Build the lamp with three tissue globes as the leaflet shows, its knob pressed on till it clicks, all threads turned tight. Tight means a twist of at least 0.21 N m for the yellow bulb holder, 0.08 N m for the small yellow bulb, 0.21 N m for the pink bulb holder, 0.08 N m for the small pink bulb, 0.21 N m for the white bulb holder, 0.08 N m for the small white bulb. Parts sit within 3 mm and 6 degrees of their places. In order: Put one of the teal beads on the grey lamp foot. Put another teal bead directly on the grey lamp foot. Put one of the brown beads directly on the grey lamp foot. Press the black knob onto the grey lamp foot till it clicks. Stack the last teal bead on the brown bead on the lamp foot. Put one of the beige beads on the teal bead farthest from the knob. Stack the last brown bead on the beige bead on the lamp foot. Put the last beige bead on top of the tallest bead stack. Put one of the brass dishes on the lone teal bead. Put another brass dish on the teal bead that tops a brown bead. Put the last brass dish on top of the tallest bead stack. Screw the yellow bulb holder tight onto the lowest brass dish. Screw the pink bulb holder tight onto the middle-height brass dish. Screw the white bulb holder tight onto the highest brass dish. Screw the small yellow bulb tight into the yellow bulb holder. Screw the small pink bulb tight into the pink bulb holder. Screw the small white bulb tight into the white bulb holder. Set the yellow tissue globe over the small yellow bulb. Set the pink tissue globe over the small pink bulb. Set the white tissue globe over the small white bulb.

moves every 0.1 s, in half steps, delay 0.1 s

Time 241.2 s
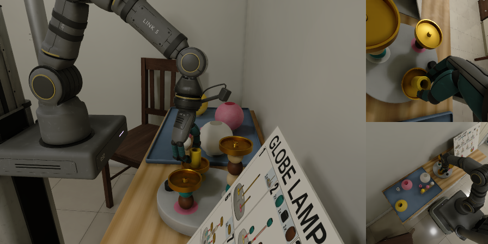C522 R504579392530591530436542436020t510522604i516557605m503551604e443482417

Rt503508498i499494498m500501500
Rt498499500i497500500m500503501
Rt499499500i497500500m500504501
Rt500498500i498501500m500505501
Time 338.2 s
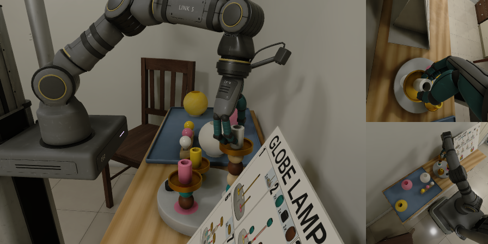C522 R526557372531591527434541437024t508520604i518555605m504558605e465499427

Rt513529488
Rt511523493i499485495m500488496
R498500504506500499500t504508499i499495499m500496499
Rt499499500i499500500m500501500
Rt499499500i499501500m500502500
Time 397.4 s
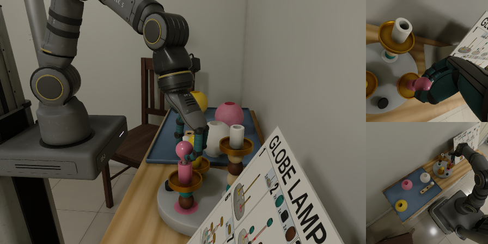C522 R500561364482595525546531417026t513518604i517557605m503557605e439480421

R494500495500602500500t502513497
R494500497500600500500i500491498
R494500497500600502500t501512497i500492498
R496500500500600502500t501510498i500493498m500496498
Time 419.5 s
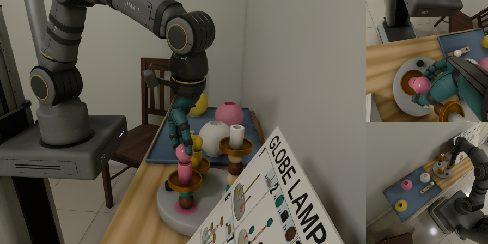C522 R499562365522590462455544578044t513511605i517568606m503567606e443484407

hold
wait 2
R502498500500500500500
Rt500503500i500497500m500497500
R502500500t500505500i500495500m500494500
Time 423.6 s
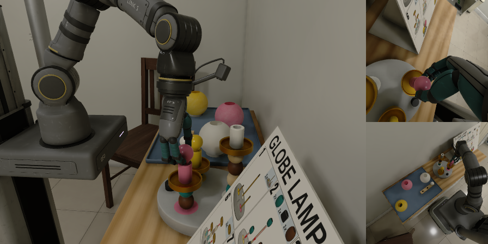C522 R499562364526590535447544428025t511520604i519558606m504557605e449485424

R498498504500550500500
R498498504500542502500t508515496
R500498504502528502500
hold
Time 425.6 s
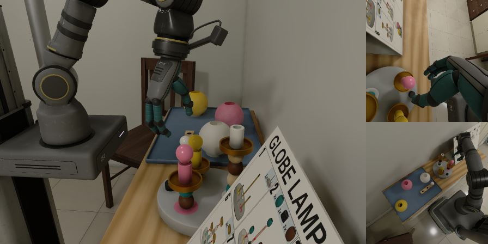C522 R496544366529592527430539440048t512509604i518570605m503570606e444482426

R515486604496458518500
R514512608496458518500
R517532604494458517500
R515542600494458515500
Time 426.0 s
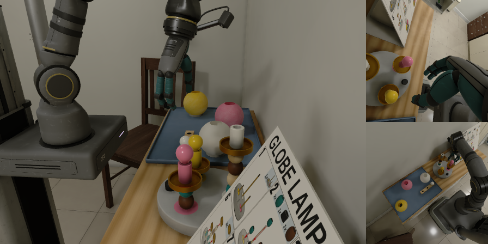C522 R498541386510595530446530422048t512509604i518570605m503570606e436479430

R515550598492458515500
R516554596492458515500e504508539
R516560594491458513500
R516564592491458513500
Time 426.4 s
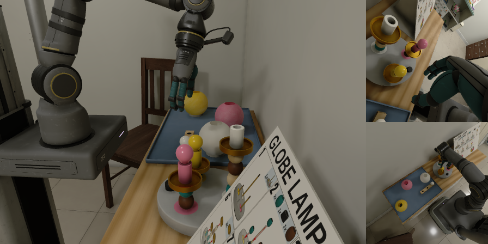C522 R500550403493596525466521409048t512509604i518570605m503570606e436480436

R514572592489458513500
R512578594489460511500
R510584592489462509500
R507586583491464509500
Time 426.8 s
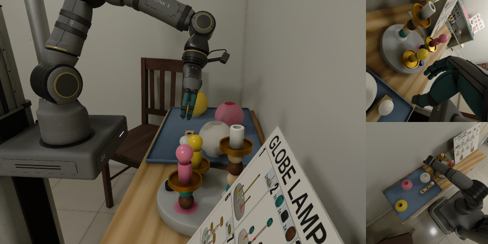C522 R502563420480597515489513401048t512509604i518570605m503570606e440484446

R501580561493472507500
R496568538496482504500
R494542515
hold
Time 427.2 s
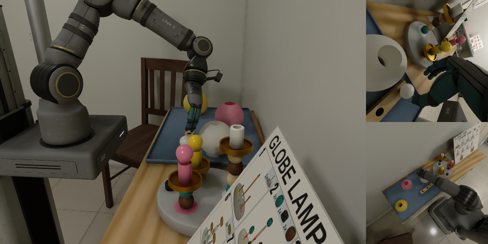C522 R502577430475596506505508400048t512509604i518570605m503570606e442489452

hold
R500500498500500500500
hold
R500502498
R496516498
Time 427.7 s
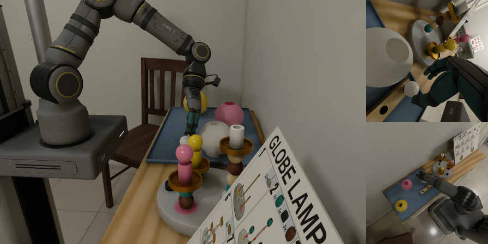C522 R502578430475597506505508400048t512509604i518570605m503570606e443489453

R492532495
R490544497
R488544497
R490538499
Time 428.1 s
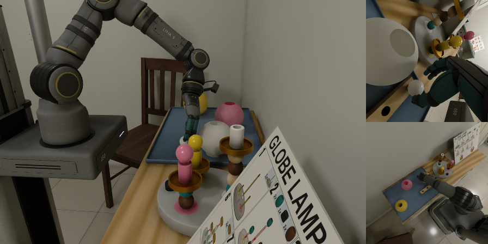C522 R500585430475597506505508400048t512509604i518570605m503570606e444491454

R492528499
R496516500
hold
hold
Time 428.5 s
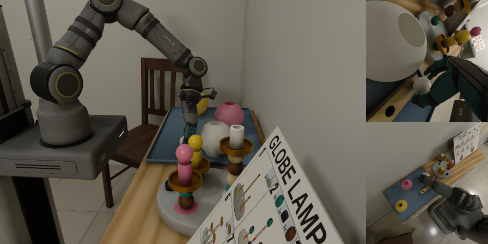C522 R499589430475597506505508400048t512509604i518570605m503570606e445492455

hold
Rt500504500i500497500m500497499
Rt500506500i500495500m500494499
Rt500506500i500495500m500495500
Rt500505500i500495500m500496500
Rt500504500i500495500m500496500
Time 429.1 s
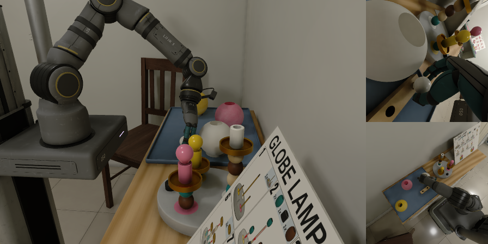C522 R499589430475597506505508400039t512514604i518566605m503565605e445493455

Rt500503500i500495500m500495500
Rt500504500i500496500m500495500
Rt500504500i500495500m500495500
Rt500499500i499500500m500501500
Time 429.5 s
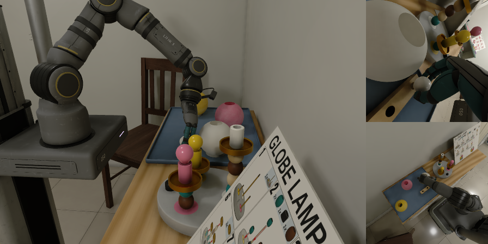C522 R499589430475597506505508400031t513517604i518560605m503560605e445493455

Rt501505499i500498499m500499499
Rt501511498i500495499m500498499
Rt501514497i500492498m500496499
R500498498m500496499
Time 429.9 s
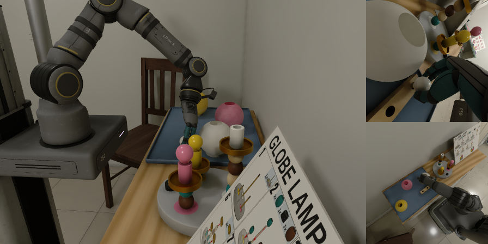C522 R499589430475597506505508400029t513518604i518560605m503560605e445493455

R500482498t501513497i499491498m500495499
R500466498
R500456496500496500500
R503456494500492500500
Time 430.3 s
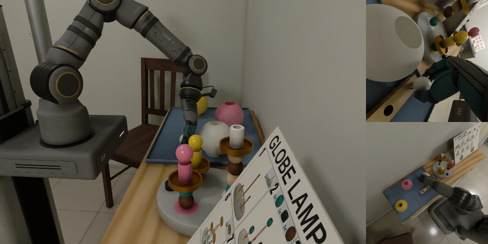C522 R499586430475597506505508400027t513519604i518559605m503559605e444491455

R505456489500488500500
R510454481500486500500
R516444464500478500500
R524432450500470500500
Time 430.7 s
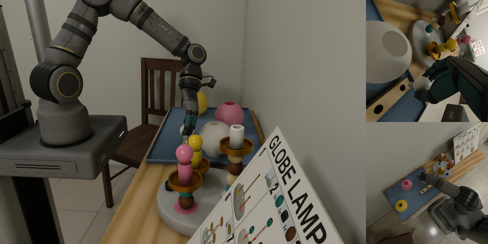C522 R500578429475597505511508401027t513519604i518559605m503559605e440487451

R529424437500462500500
R534422429500458500500
R534426425500456500500
R536430425498456500500
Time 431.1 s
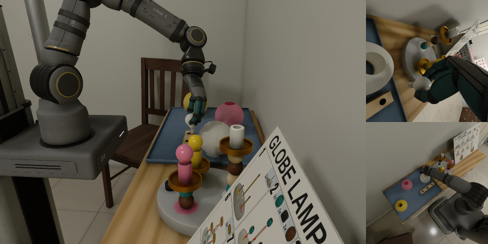C522 R506564417474597499535508407027t513519604i518559605m503559605e435481440

R534434425498456500500
R536438425500456500500
R537440422500454500500
R537442420500454500500
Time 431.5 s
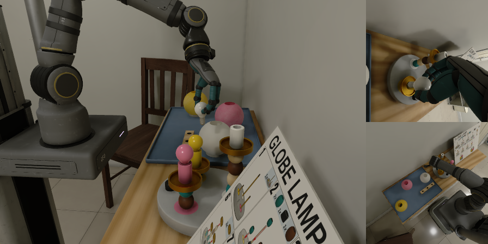C522 R512552404475597492559508420027t513519604i518559605m503559605e432478432

R539442418498454500500
R540444414500456500500
R542448412500458500500
R542452412500462498500t500513497
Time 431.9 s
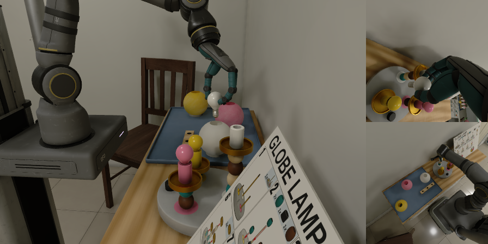C522 R518543391478596486577508437027t513519604i518559605m503559605e432478429

R537466424498468498500
R529482437498476498500
R519506458498484500500
R513524475500490500500
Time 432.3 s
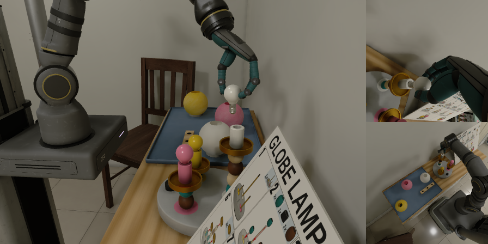C522 R525536377482597482588508454027t512519604i518559605m503559605e438479426

R505524489500494500500
hold
R500504498
hold
